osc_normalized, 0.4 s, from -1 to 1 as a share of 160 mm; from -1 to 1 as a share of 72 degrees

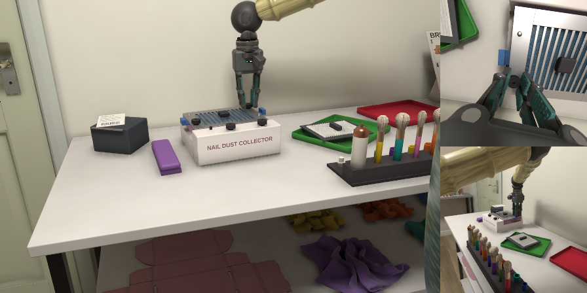R 839 -96 107, 0 0 -100, 41 91 0, 21. Base. Camera -50 513 387, 81 -46 -37, -51 -86 -4

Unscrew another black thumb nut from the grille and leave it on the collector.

[0.003, -0.005, 0.001, 0.000, 0.003, 0.589, 0.75, 0.000, 0.000, 0.000]
